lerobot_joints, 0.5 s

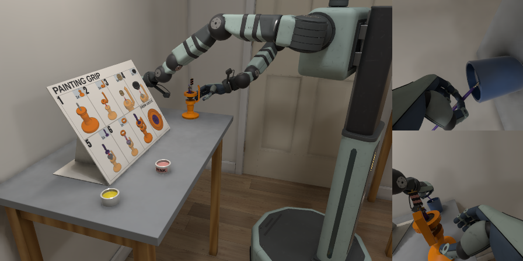R joints 77 8 58 90 -17 44 -13, 522 159 879, 18 88 -44, 98 -21 -2, 46, tips 13 10 105, 17 68 106, 3 68 105, -11 69 102. L joints 97 3 -21 54 -4 22 -35, 752 362 893, 49 58 -66, -84 51 -18, 0, tips 15 -32 91, 16 -44 91, 6 -38 53, -9 -36 47. Torso joints 744. Base. Camera -244 1151 1258, 57 -72 -40, -78 -62 0
{"right_j1.pos": 77.3, "right_j2.pos": 8.5, "right_j3.pos": 58.2, "right_j4.pos": 89.9, "right_j5.pos": -16.5, "right_j6.pos": 44.3, "right_j7.pos": -12.8, "right_grip.pos": 57, "right_thumb_x.pos": 13.2, "right_thumb_y.pos": 10.1, "right_thumb_z.pos": 104.9, "right_index_x.pos": 17.4, "right_index_y.pos": 68.3, "right_index_z.pos": 105.7, "right_middle_x.pos": 3.2, "right_middle_y.pos": 68.5, "right_middle_z.pos": 105.5, "right_ring_x.pos": -10.6, "right_ring_y.pos": 68.9, "right_ring_z.pos": 102.2, "left_j1.pos": 97.1, "left_j2.pos": 2.5, "left_j3.pos": -20.7, "left_j4.pos": 53.8, "left_j5.pos": -4.4, "left_j6.pos": 21.9, "left_j7.pos": -34.9, "left_grip.pos": 0, "left_thumb_x.pos": 15.0, "left_thumb_y.pos": -31.5, "left_thumb_z.pos": 90.7, "left_index_x.pos": 16.0, "left_index_y.pos": -44.1, "left_index_z.pos": 91.5, "left_middle_x.pos": 5.5, "left_middle_y.pos": -37.5, "left_middle_z.pos": 52.6, "left_ring_x.pos": -8.6, "left_ring_y.pos": -36.0, "left_ring_z.pos": 46.7, "t1.pos": 743.6, "forward.pos": 0.0, "left.pos": 0.0, "turn_left.pos": 0.0}

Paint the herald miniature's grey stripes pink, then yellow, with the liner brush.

{"right_j1.pos": 77.3, "right_j2.pos": 8.5, "right_j3.pos": 58.2, "right_j4.pos": 89.9, "right_j5.pos": -16.5, "right_j6.pos": 44.3, "right_j7.pos": -12.8, "right_grip.pos": 57, "right_thumb_x.pos": 13.7, "right_thumb_y.pos": 9.7, "right_thumb_z.pos": 104.9, "right_index_x.pos": 17.4, "right_index_y.pos": 68.4, "right_index_z.pos": 105.7, "right_middle_x.pos": 3.7, "right_middle_y.pos": 69.1, "right_middle_z.pos": 105.4, "right_ring_x.pos": -10.5, "right_ring_y.pos": 69.1, "right_ring_z.pos": 102.0, "left_j1.pos": 99.1, "left_j2.pos": 2.3, "left_j3.pos": -21.1, "left_j4.pos": 58.8, "left_j5.pos": -5.2, "left_j6.pos": 24.9, "left_j7.pos": -35.4, "left_grip.pos": 0, "left_thumb_x.pos": 15.9, "left_thumb_y.pos": -40.5, "left_thumb_z.pos": 87.5, "left_index_x.pos": 19.1, "left_index_y.pos": -31.2, "left_index_z.pos": 79.6, "left_middle_x.pos": 5.5, "left_middle_y.pos": -37.6, "left_middle_z.pos": 52.6, "left_ring_x.pos": -8.6, "left_ring_y.pos": -36.0, "left_ring_z.pos": 46.6, "t1.pos": 743.6, "forward.pos": -0.1, "left.pos": 0.1, "turn_left.pos": 0.0}
